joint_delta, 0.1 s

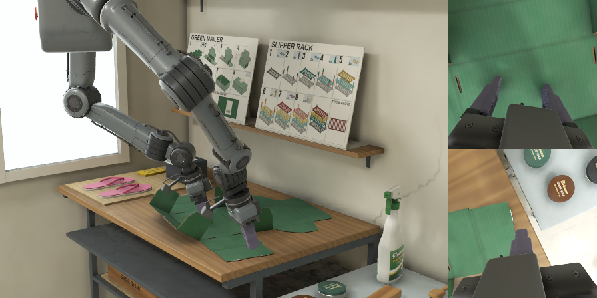R joints 43 43 -97 84 -25 -34 103, 424 -242 49, 30 4 -95, 15 -99 0, 0. L joints -10 6 -31 82 11 -51 11, 369 96 19, 34 -7 -94, -19 -98 0, 74. Torso joints 682. Base. Camera -11 -1869 695, 21 95 -23, 98 -22 0

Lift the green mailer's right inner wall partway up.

R499501499503501499500500 L501499502485493510500501 B500500500
